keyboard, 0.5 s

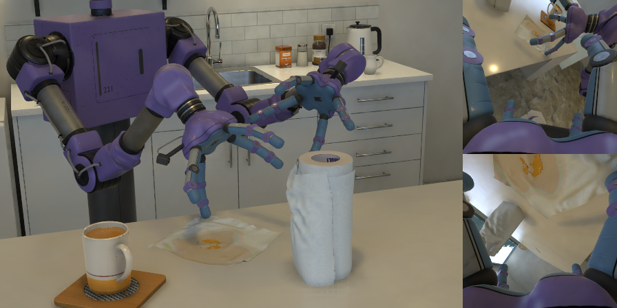R 13 502 1423, 55 71 -44, 63 0 78, 195, tips 0 -137 159, 138 0 162, 0 137 162, -137 0 162. L 145 449 1690, -55 44 -71, -35 -89 -29, 195, tips 0 110 179, 145 0 159, 0 -110 179, -146 0 157. Camera 1633, -1 29 96, 100 2 0

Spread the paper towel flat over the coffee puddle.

R> a2 r19 L> x1
